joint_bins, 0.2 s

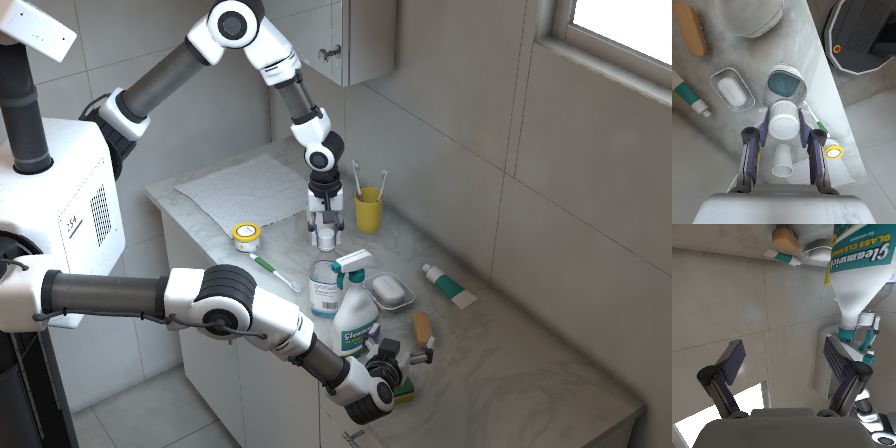R joints 94 -8 52 98 -71 41, 716 45 191, 18 97 -17, -98 18 -1, 96. L joints 137 8 111 -14 -26 -70, 519 293 215, 1 0 -100, -98 -22 -1, 36. Torso joints 786. Camera 802 -1183 1346, -14 80 -59, 99 17 0

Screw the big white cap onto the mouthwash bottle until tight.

129 128 129 128 128 127 255 124 128 129 126 133 130 64 128
